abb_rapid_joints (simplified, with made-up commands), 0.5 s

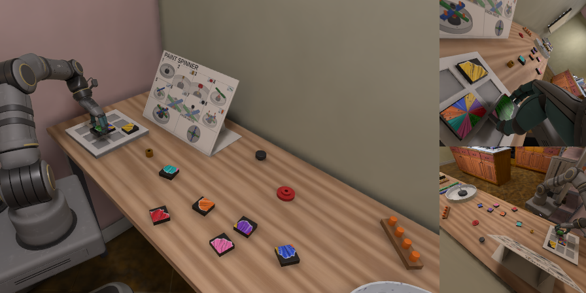R joints -81 39 -25 80 -9 88 131, 300 338 905, -7 3 -100, 32 -95 -5, 44, tips 13 11 105, 18 66 105, 3 67 105. Torso joints 499. Base. Camera 139 -712 1556, 44 67 -60, 85 -53 2
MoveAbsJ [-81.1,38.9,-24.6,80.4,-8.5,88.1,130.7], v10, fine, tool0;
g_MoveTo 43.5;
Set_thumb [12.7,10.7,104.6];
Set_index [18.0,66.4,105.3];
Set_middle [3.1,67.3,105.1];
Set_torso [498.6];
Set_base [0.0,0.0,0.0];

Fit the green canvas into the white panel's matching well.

MoveAbsJ [-82.3,44.6,-22.5,72.7,-4.3,92.4,136.2], v100, fine, tool0;
g_MoveTo 28.8;
Set_thumb [14.7,26.7,101.6];
Set_index [17.6,55.7,103.5];
Set_middle [3.1,61.9,104.1];
